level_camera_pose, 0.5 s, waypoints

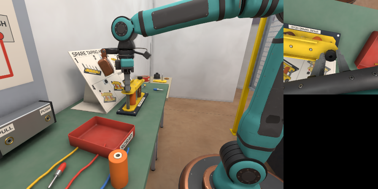R -62 182 587, 0 100 0, 17 0 -99, 29. Camera 303, 0 35 94, 100 0 0
R485545397500600500517500401029

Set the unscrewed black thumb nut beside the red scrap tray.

R485544397500600500578500437000
